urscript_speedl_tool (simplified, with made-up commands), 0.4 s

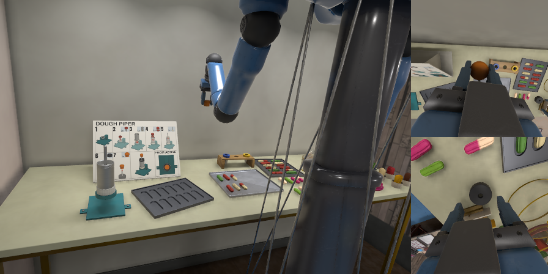R 649 445 1199, -1 100 -1, -16 0 99, 77. L 22 166 1328, -7 94 34, 97 -1 23, 37. Base. Camera 1298, 2 26 97, 100 -9 0

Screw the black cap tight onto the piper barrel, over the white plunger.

right: speedl(in_tool([0.002, 0.008, 0.113, 0.00, 0.00, 0.00]), a=5)
right: rq_move(47)
left: speedl(in_tool([0.000, 0.000, 0.000, 0.00, 0.00, 0.00]), a=5)
left: rq_move(254)
set_base([0.000, 0.000, 0.000])
